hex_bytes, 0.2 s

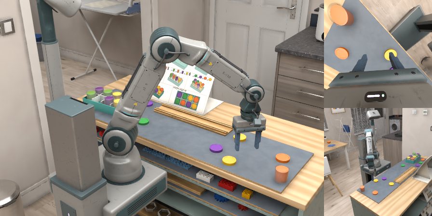R 297 815 1312, -1 100 0, -98 -1 -18, 65. Base. Camera 910, -1 44 90, 100 2 0

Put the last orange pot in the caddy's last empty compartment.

9E866E81180080080067F800800800
